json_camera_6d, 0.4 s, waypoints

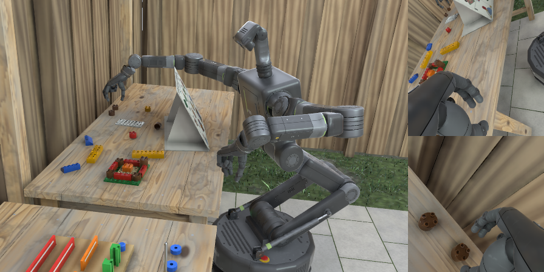R -467 -197 2138, -6 92 38, -98 2 -22, 56, tips 14 12 124, 24 82 125, 6 82 126, -10 40 66, -22 39 60. L 94 126 1326, -6 92 38, 54 35 -77, 28, tips 15 -25 124, 24 -68 125, 6 -68 125, -10 -40 66, -21 -39 60. Base. Camera 724, 6 -92 -38
{"right": {"position": [-0.467, -0.197, 2.138], "rotation": [0.208, 0.381, -0.901, -0.976, 0.024, -0.215], "gripper": 0.056, "thumb": [0.014, 0.012, 0.124], "index": [0.024, 0.082, 0.125], "middle": [0.006, 0.082, 0.126], "ring": [-0.010, 0.040, 0.066], "little": [-0.022, 0.039, 0.060]}, "left": {"position": [0.094, 0.126, 1.326], "rotation": [0.840, -0.156, 0.520, 0.539, 0.353, -0.765], "gripper": 0.028, "thumb": [0.015, -0.025, 0.124], "index": [0.024, -0.068, 0.125], "middle": [0.006, -0.068, 0.125], "ring": [-0.010, -0.040, 0.066], "little": [-0.021, -0.039, 0.060]}, "base": [0.000, 0.000, 0.000]}

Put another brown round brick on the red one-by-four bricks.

{"right": {"position": [-0.467, -0.192, 2.138], "rotation": [0.208, 0.381, -0.901, -0.976, 0.025, -0.215], "gripper": 0.054, "thumb": [0.015, 0.014, 0.124], "index": [0.024, 0.081, 0.125], "middle": [0.006, 0.081, 0.126], "ring": [-0.010, 0.040, 0.066], "little": [-0.021, 0.039, 0.060]}, "left": {"position": [0.094, 0.126, 1.326], "rotation": [0.840, -0.156, 0.520, 0.539, 0.353, -0.765], "gripper": 0.028, "thumb": [0.015, -0.025, 0.124], "index": [0.024, -0.068, 0.125], "middle": [0.006, -0.068, 0.125], "ring": [-0.010, -0.040, 0.066], "little": [-0.021, -0.039, 0.060]}, "base": [0.000, 0.000, 0.000]}
